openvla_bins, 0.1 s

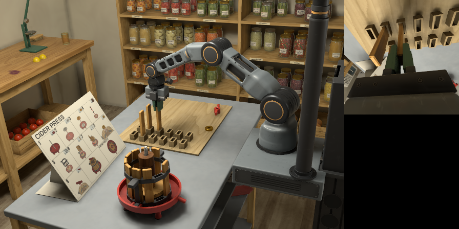R -64 -33 1929, 4 89 45, 92 14 -38, 9. Base. Camera 971, -5 -90 -44

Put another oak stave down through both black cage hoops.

127 119 121 128 128 128 17 128 128 128
